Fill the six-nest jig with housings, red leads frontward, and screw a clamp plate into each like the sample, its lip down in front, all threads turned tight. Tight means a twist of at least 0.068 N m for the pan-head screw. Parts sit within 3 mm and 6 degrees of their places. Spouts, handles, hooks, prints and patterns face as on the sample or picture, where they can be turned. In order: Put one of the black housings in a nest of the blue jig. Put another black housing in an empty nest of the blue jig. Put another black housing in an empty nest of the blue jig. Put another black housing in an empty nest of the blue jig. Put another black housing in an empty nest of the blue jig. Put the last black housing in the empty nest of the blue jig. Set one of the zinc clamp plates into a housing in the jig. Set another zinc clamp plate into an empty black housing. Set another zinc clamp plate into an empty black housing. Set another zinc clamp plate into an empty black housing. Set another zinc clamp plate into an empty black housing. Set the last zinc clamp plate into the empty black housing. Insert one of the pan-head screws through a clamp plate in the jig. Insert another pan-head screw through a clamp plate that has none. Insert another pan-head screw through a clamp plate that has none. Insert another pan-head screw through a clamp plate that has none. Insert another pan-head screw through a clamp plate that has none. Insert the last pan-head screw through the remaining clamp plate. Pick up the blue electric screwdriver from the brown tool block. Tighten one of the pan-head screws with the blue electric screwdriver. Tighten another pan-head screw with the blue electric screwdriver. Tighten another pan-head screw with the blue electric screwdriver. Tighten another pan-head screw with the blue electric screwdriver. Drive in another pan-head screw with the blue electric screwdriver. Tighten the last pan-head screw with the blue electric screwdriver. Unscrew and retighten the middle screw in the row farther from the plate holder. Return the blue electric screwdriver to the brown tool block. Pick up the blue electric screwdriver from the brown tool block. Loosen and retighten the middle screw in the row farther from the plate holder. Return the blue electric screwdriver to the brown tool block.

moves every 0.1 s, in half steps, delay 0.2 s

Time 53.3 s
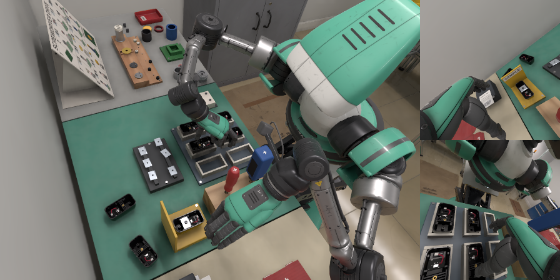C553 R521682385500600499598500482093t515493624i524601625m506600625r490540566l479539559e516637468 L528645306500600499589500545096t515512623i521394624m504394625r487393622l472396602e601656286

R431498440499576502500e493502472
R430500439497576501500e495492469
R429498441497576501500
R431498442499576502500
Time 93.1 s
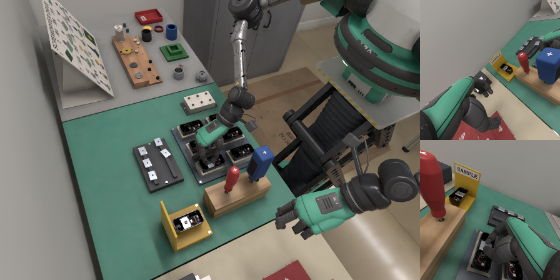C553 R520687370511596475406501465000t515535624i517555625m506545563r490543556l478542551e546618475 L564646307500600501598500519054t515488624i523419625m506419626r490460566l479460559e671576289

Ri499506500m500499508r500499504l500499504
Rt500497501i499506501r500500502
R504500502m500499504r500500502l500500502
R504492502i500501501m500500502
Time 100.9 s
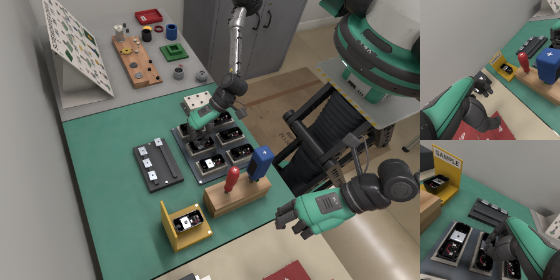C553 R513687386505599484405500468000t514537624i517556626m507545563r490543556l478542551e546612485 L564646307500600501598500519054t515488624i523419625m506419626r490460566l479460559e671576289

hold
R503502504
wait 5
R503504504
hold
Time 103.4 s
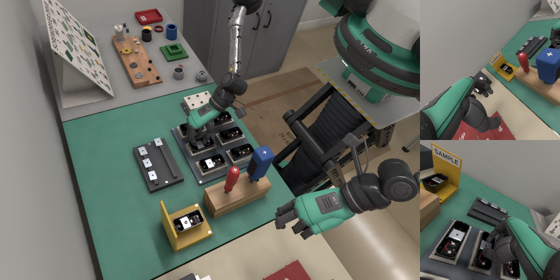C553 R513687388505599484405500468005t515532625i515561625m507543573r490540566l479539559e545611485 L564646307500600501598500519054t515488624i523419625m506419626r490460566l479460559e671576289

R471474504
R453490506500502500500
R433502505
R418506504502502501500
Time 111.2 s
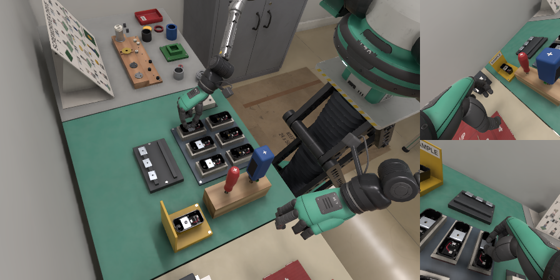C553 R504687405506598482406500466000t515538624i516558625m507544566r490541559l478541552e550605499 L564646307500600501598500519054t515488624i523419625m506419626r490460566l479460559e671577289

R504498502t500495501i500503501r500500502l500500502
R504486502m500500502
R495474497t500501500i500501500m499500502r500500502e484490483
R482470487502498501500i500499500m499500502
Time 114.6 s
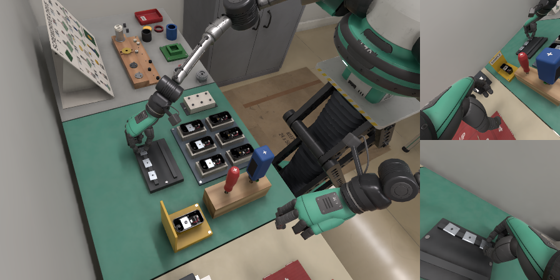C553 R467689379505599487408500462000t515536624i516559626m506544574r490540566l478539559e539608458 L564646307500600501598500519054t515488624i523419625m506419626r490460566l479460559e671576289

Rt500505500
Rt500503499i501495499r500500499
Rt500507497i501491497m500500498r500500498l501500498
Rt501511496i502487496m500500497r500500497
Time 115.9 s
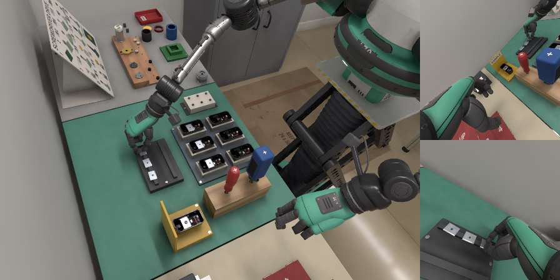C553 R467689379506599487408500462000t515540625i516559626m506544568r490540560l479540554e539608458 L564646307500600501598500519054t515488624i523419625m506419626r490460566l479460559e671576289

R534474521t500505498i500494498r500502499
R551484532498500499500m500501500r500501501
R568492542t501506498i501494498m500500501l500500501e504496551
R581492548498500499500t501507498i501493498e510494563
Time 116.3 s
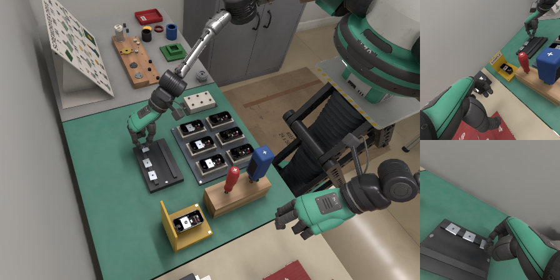C553 R470685381505599487408500462000t515539624i516558626m506544564r490542557l478541552e538607465 L564646307500600501598500519054t515488624i523419625m506419626r490460566l479460559e671576289

R592492554t501509497i501492497e515494565
R596494558499500497500t501510497i501491497m500500499r500501499l501501499e519494565
R596494558t501511496i502490496m500501498r500501498e523492562
R596494558499500497500t501512496i502488496l500501498e526492557
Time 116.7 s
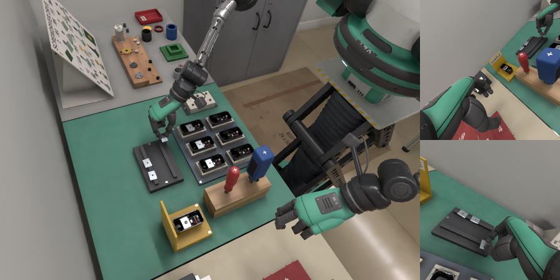C553 R486682391505599486407499462000t515539624i516558626m506544565r490542558l478541553e541605482 L564646307500600501598500519054t515488624i523419625m506419626r490460566l479460559e671576289

R595492555e527488553
R594494557498500499500m500500499e529486550
R593496556498500499500t502512496
R589496555
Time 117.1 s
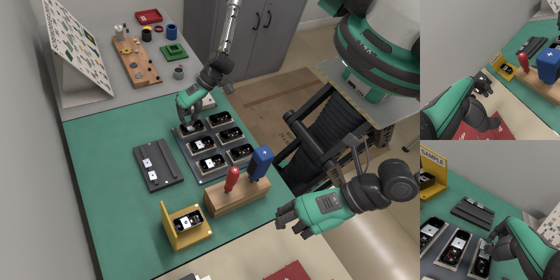C553 R506680403506599485407499463000t514539624i516558625m506545564r490543557l478542551e548602499 L564646307500600501598500519054t515488624i523419625m506419626r490460566l479460559e671576289

R579498548499498497500
R562502537
R541510525499500497500
R521520512t501511497i501491497r499500499
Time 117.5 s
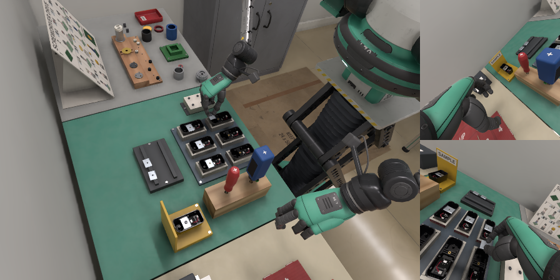C553 R524678414506598483407499462000t515539624i516558626m506545563r490543556l478542551e556597511 L564646307500600501598500519054t515488624i523419625m506419626r490460566l479460559e671576289

R509520504t501507498i501494498
R504512502t501506498i501495498m500499502r500500501l501499501
Rr500499502l501499502
Rm500499503r500499503
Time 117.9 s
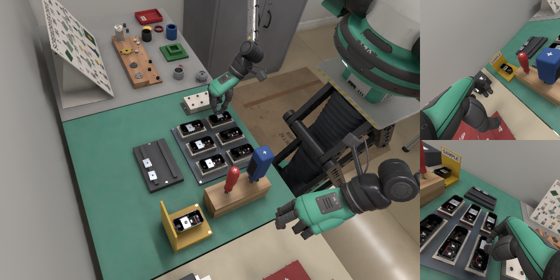C553 R529681417507598483407500463000t514539625i516558626m506545563r490543556l478542551e559596513 L564646307500600501598500519054t515488624i523419625m506419626r490460566l479460559e671576289

hold
hold
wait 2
R501504503
hold
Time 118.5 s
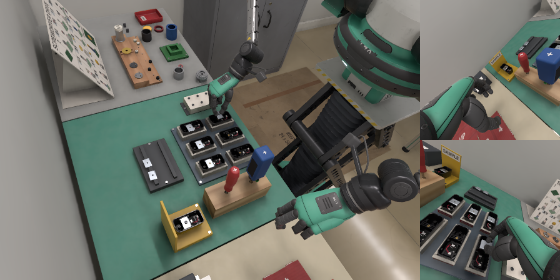C553 R529681417507598483407500462000t515539624i516558625m506544566r490542559l478541553e559596513 L564646307500600501598500519054t515488624i523419625m506419626r490460566l479460559e671576289

hold
R504502502
hold
R504504502498500499500
R504510506487506494500
R502516510477510489500
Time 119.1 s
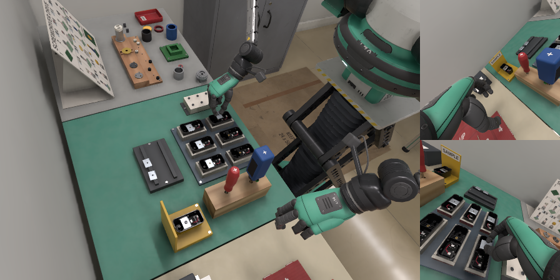C553 R529681417507598483407500462000t515539624i516558625m506544566r490542559l478541553e558596513 L564646307500600501598500519054t515488624i523419625m506419626r490460566l479460559e671576289

R502522510482506491500
R502524505492502498500
R504520502
R504514502
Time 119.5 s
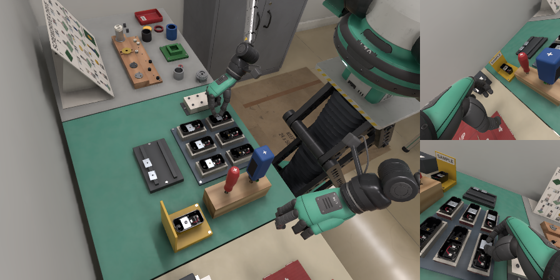C553 R529685418512595471406501466000t515539624i516558625m506544566r490542559l478541553e560596515 L564646307500600501598500519054t515488624i523419625m506419626r490460566l479460559e671576289

R504510500
hold
R505504503
R505504504
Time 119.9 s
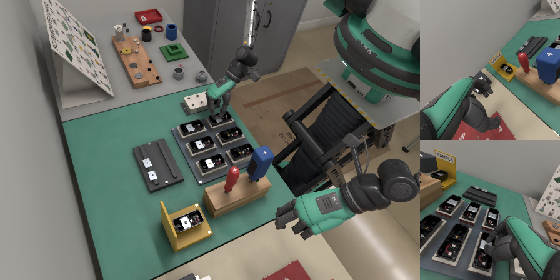C553 R529687417511595470406501467000t515539624i516558625m506544566r490542559l478541553e560597514 L564646307500600501598500519054t515488624i523419625m506419626r490460566l479460559e671576289

hold
hold
hold
hold
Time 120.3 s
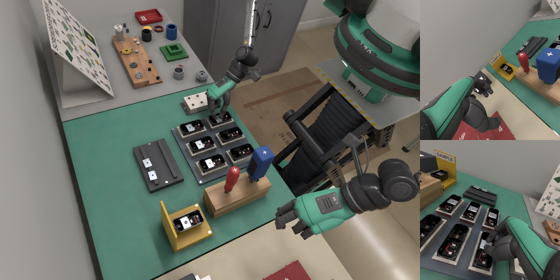C553 R529687418511595471406501467000t515539624i516558625m506544566r490542559l478541553e560598514 L564646307500600501598500519054t515488624i523419625m506419626r490460566l479460559e671576289

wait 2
R505504504
hold
R504504502
Rl500500501
Rm500500501
Rt500503499i500496499m500500502r500500502l500500502
Rt500498500i499499500m500501504l500500503
Rt500494500i499502500m500500505r501497504l501498505
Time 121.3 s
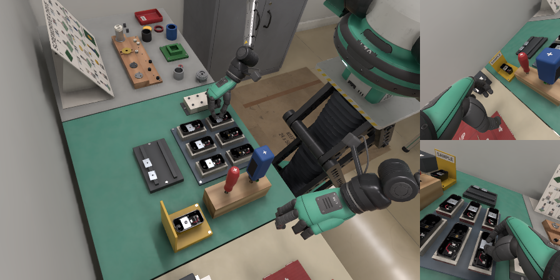C553 R529687418511595471406501467000t515539624i516559625m506544567r490542559l478541554e560597514 L564646307500600501598500519054t515488624i523419625m506419626r490460566l479460559e671576289

Rt500494500m500501504r500498504
Rt500494500m500500502r500499505l501499503
R504502502i500503500m500500502r500500502
R504492502t500499500r500501502
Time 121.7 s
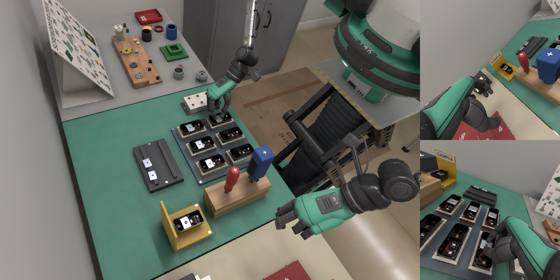C553 R529687418511595471406501467003t515534624i516559625m507544572r490540564l479539559e560598514 L564646307500600501598500519054t515488624i523419625m506419626r490460566l479460559e671576289

R502482501
R492474494t500501500i499500500m500499501
R479472483502500501500
R463482466504498502500i500499500e463514462
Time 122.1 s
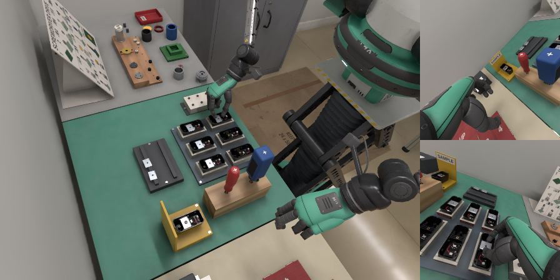C553 R529685417511595471406501467006t515532624i516561625m507544573r490540566l479539559e561597515 L564646307500600501598500519054t515488624i523419625m506419626r490460566l479460559e671576289

R448496452505498503500
R431502440505498503500
R426504433505498503500
R422504431507498504500
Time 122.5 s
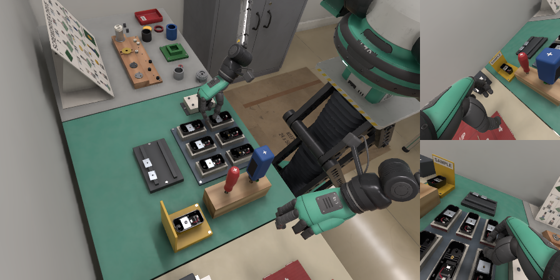C553 R519682409510596473406501466004t515533624i516561625m507543574r490540566l479539559e556598510 L564646307500600501598500519054t515488624i523419625m506419626r490460566l479460559e671576289

R421504430507498504500
R421502430507496504500e452518399
R422502431506496505500e456512394
R422502431506498505500e463510389
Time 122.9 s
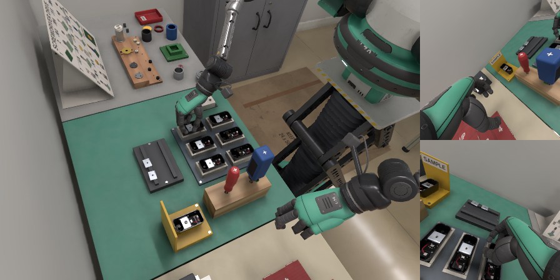C553 R502683394510597478407501464004t515533624i516561625m507543574r490540566l479539559e546604494 L564646307500600501598500519054t515488624i523419625m506419626r490460566l479460559e671576289

R424504432506498505500e471510381
R426502433506498505500
R431504440505498504500
R446506451505498504500
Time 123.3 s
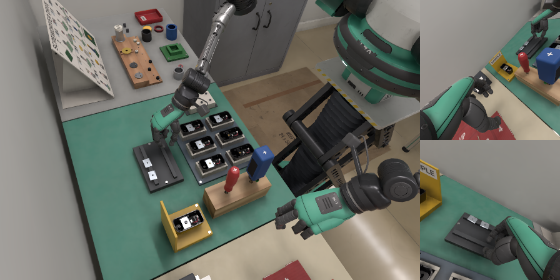C553 R484683379508598484408501461004t515533624i516561625m507543574r490540566l479539559e539606474 L564646307500600501598500519054t515488624i523419625m506419626r490460566l479460559e671576289

R461508465
R482514482
R498518499501500503500
R506514505
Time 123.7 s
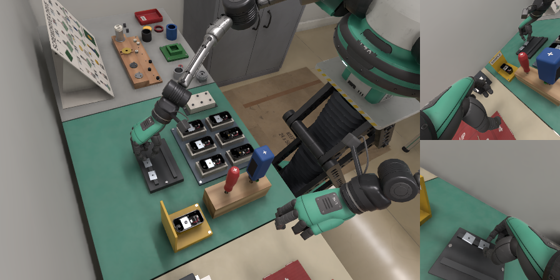C553 R473685368507599486408501460004t515533624i516561625m507543574r490540566l479539559e538606455 L564646307500600501598500519054t515488624i523419625m506419626r490460566l479460559e671576289

R506508505
hold
hold
hold
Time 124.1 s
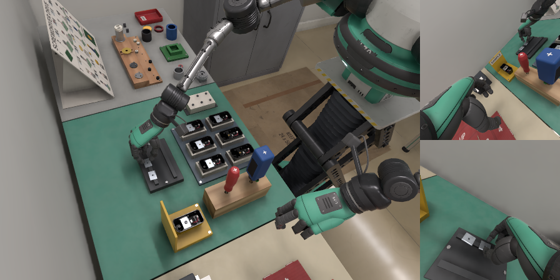C553 R472687368506599487408500460004t515533624i516561625m507543574r490540566l479539559e539608452 L564646307500600501598500519054t515488624i523419625m506419626r490460566l479460559e671576289

hold
hold
R507496504
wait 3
R506504505501500498500
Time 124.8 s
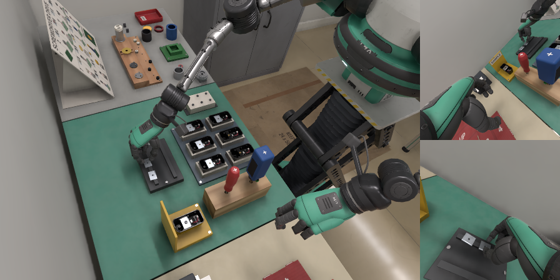C553 R472687368506599487408500460004t515533624i516561625m507543574r490540566l479539559e539608452 L564646307500600501598500519054t515488624i523419625m506419626r490460566l479460559e671576289

R507508504
R508508502
R508506502
hold
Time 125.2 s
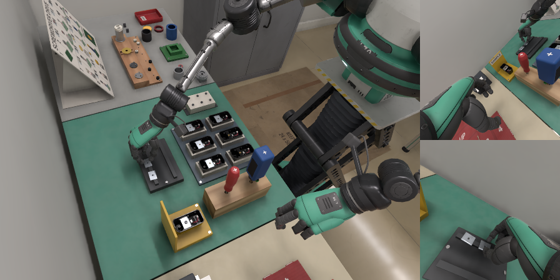C553 R472688368507599487408501460004t515533624i516561625m507543574r490540566l479539559e539608451 L564646307500600501598500519054t515488624i523419625m506419626r490460566l479460559e671576289

R509500504
hold
hold
Rt500502500i500499500
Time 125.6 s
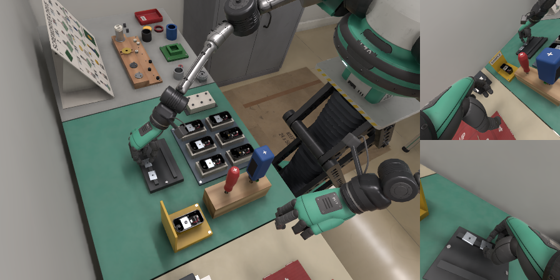C553 R472689368507599487408501460004t515533624i516561625m507543574r490540566l479539559e540608450 L564646307500600501598500519054t515488624i523419625m506419626r490460566l479460559e671576289

Rt500504500i500496500
Rt500504500
Rt500504500i500496500
Rt500504500i500496500
Rt500504500i500496500
Rt500503499i500497499r500500499
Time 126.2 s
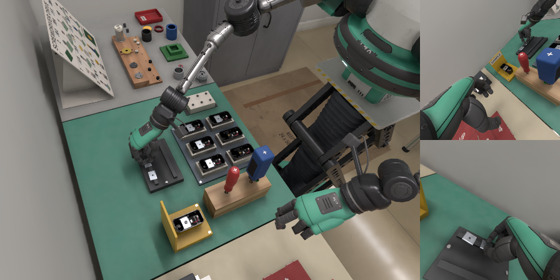C553 R472689368507599487408501460000t515537624i516557625m507543574r490540566l479539559e540608450 L564646307500600501598500519054t515488624i523419625m506419626r490460566l479460559e671576289

Rt501507497i501493497m500500498r500500498l500500498
Rt501511495i502489495m500500497r500500497
Rm500500497r500500497l501500497
Rm500500497r500500497
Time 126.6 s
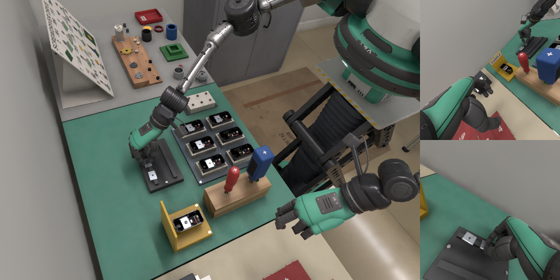C553 R472689368507599487408501460000t515537625i516556626m507543574r490540566l479539559e540608450 L564646307500600501598500519054t515488624i523419625m506419626r490460566l479460559e671576289

Rt502511496m500500497r500500497l501501497
Ri502490496m500500497r500500497
hold
Rm500500497r500500497l500500498
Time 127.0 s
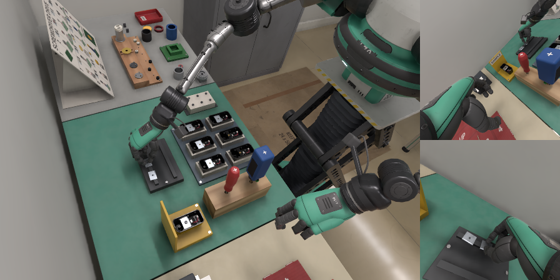C553 R472689368507599487408501460000t514537624i516556625m507543570r490540562l479539556e540608450 L564646307500600501598500519054t515488624i523419625m506419626r490460566l479460559e671576289

hold
R509490504
R509482504m500500497r500501498l500501498
R515474510
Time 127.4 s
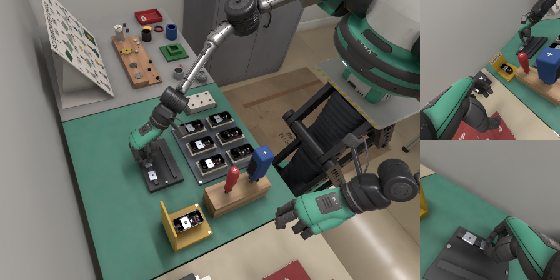C553 R472689368507599487408501460000t515537624i517556625m507544566r490540559l479540553e540608450 L564646307500600501598500519054t515488624i523419625m506419626r490460566l479460559e671576289

R529474514
R545480522m500501499r499501499l500501499e495492524
R563490531498500499500e497494538
R579494539498502499500
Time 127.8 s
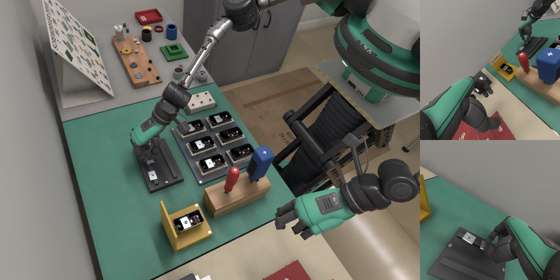C553 R474685369506599487408500460000t515537624i517556625m507544564r490541557l479541551e538607456 L564646307500600501598500519054t515488624i523419625m506419626r490460566l479460559e671576289

R593494546m500501499r500502499
R602492547498500499500
R603494548e513500555
R602496547499500497500e514498549
